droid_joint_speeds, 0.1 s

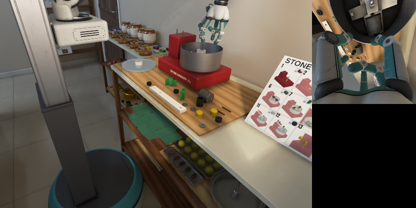R joints 24 45 76 1 65 46, 630 -241 1114, -9 6 -99, 33 -94 -9, 62, tips 0 -55 147, 39 -12 147, -12 -17 93, -24 33 147, -52 -17 147. Torso joints 854. Base. Camera -114 -933 1347, 45 72 -53, 85 -52 0

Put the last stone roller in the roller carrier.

[0.10, 0.07, 0.11, -0.15, -0.13, -1.35, 0.61, 0.000, 0.000, 0.000, 0.000, 0.000, 0.000, 0.000, 0.000, 0.000, 0.000, 0.000, 0.000, 0.000, 0.000, 0.000, 0.000, 0.000, 0.000, 0.00]
